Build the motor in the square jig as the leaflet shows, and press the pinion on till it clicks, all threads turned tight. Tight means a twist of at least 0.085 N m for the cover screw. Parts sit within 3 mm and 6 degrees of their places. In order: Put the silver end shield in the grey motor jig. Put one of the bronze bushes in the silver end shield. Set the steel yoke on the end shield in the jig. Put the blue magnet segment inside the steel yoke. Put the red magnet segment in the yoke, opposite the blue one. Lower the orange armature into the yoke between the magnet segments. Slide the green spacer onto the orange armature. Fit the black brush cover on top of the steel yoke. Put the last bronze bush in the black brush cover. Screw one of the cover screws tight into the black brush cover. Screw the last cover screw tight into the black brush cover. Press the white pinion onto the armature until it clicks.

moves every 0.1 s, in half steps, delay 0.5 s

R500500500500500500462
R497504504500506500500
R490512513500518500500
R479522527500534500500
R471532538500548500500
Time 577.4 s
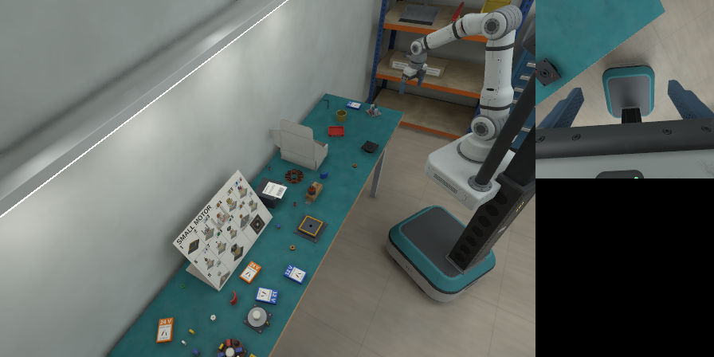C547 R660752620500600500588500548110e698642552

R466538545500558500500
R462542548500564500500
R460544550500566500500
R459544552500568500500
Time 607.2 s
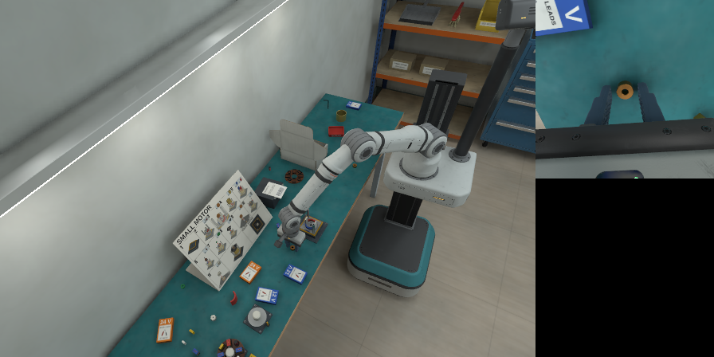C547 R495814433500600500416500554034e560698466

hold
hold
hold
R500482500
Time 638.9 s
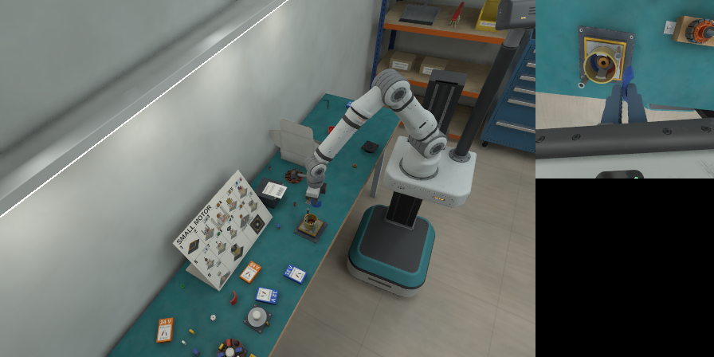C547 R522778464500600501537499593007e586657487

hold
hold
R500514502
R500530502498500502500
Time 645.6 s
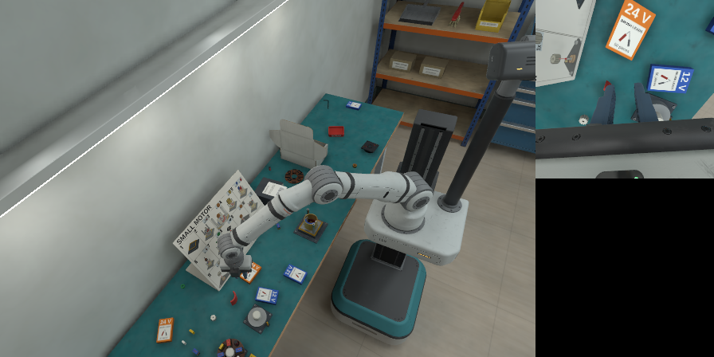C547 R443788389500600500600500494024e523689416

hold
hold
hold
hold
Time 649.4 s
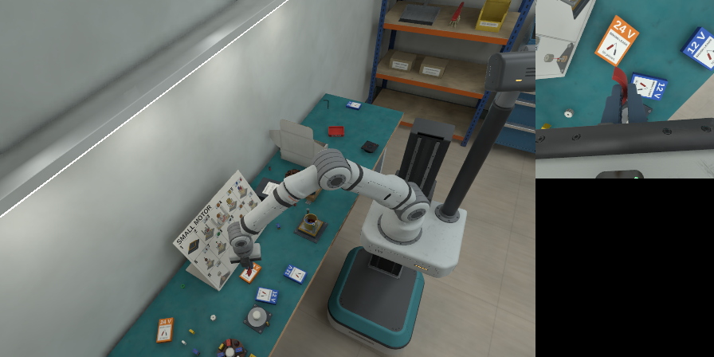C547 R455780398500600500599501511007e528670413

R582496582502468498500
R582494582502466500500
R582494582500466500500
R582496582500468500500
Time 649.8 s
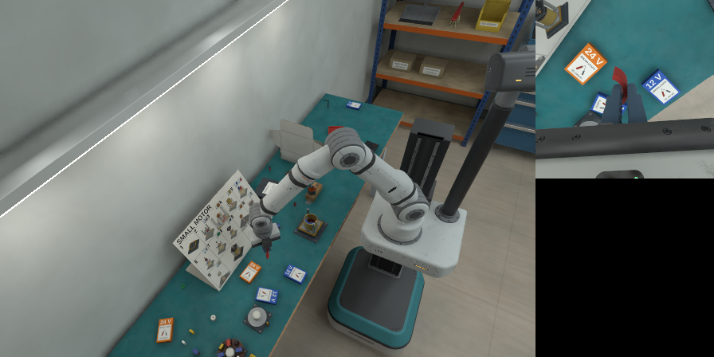C547 R472779415499600500594501534007e539659422

R582498584500468498500
R582500584502466498500
R580500582502466500500
R575504575502470500500
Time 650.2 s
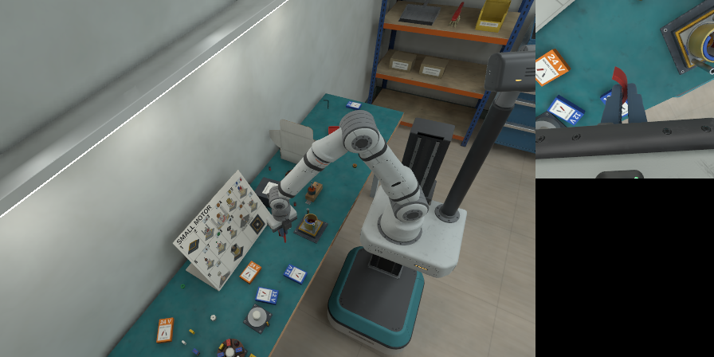C547 R489779432499600500583501555007e549651430

R565508566500474498500
R547514550500480498500
R529516532502486500500
R514512514
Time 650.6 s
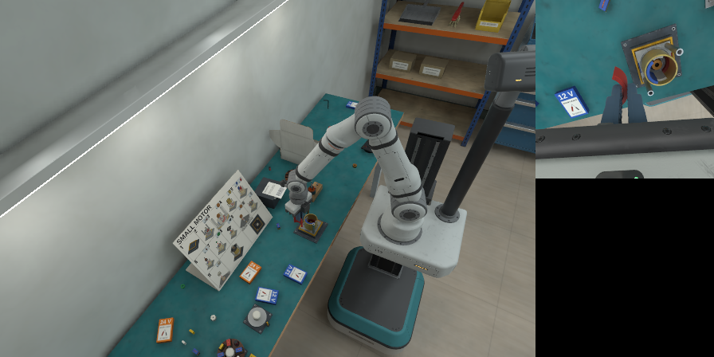C547 R506778449500600500568501573007e560646437

hold
hold
hold
hold
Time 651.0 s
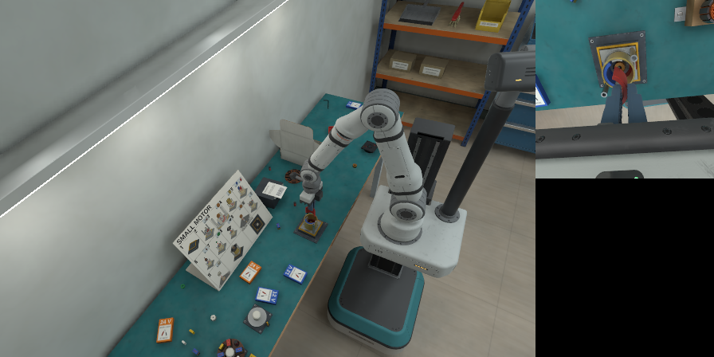C547 R518780461500600499555501584007e566644443

R500508500500504500500
R500516502500508500500
R500526502500508500500
R500530500500506500500
R500532500
R500528500
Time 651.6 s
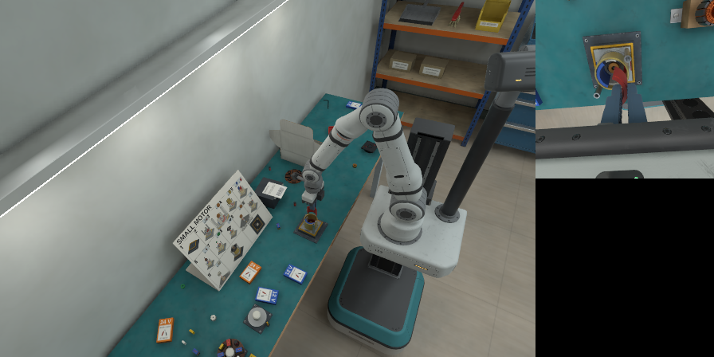C547 R519782462500600500553500585007e566644444

R500528502
R500526500
R500528500
R500526500
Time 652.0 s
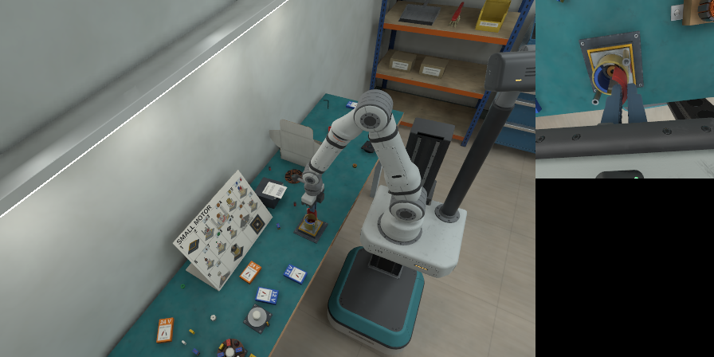C547 R519786463500600500557500582007e561646446

R502518500
hold
hold
R500498500
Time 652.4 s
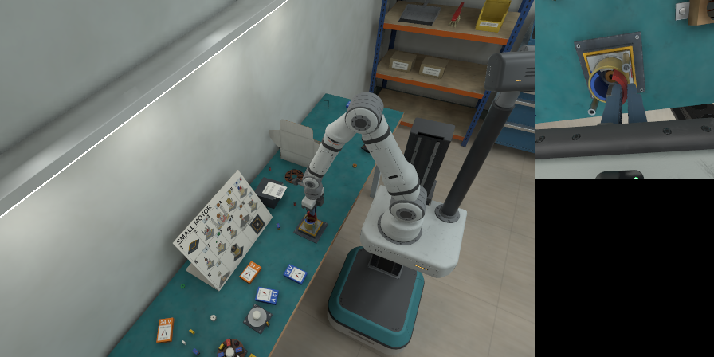C547 R519792463500600500558500582007e556650448

hold
hold
hold
R498498500
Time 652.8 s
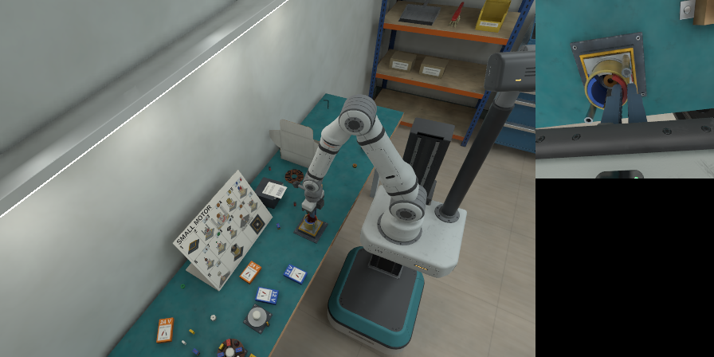C547 R520796463500600500558500582007e552652450

hold
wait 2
R500500500500500500510
R500500500500500500507
hold
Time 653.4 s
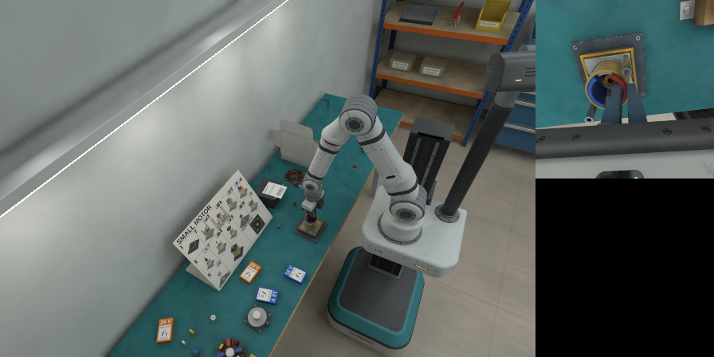C547 R519796463500600500558500582007e553652450

hold
hold
hold
hold
hold
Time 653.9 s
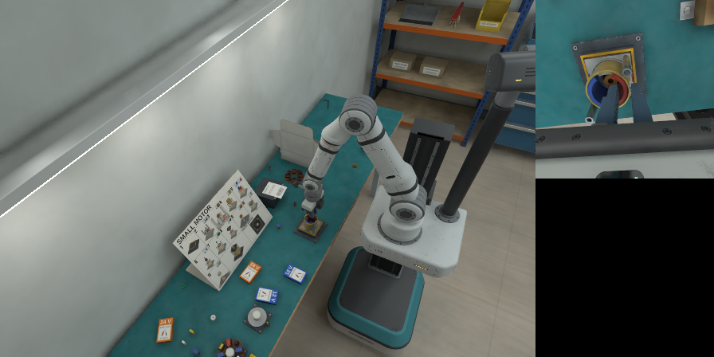C547 R519796463500600500558500582014e553652450

R500480500
R501460504
R501442522
R502438546500500500510
R502444574
R503454596
R505464608
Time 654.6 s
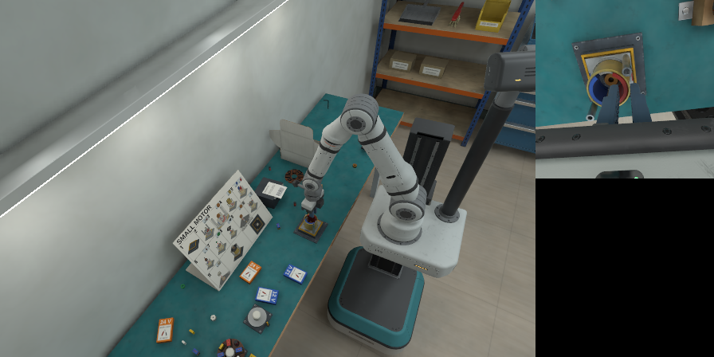C547 R519793463500600500558500582014e554651449

R505472610
R506482604500500498500
R504492592
R503506566
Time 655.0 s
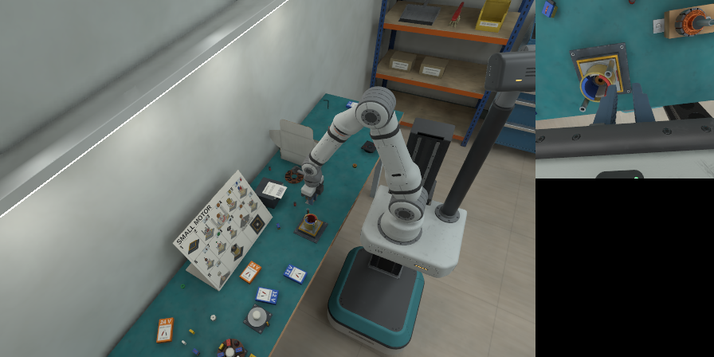C547 R520782474499600500557500582023e564646449

R501516540
R500512516
hold
R500500500
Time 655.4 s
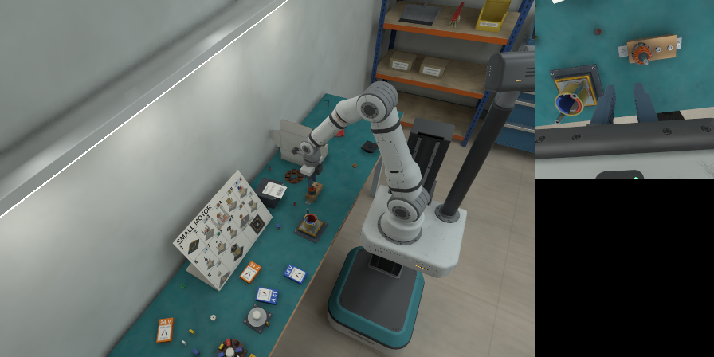C547 R521776496500600499557500582024e567647457

hold
hold
hold
R498518500500500502500
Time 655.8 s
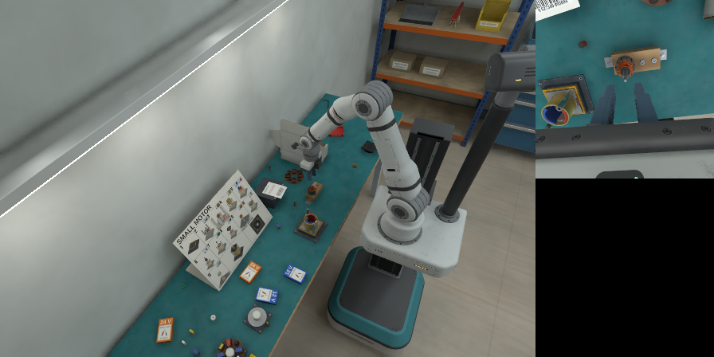C547 R521778504500600500557500582024e566649463

R498538500
R500558500
R500564500
R500556500
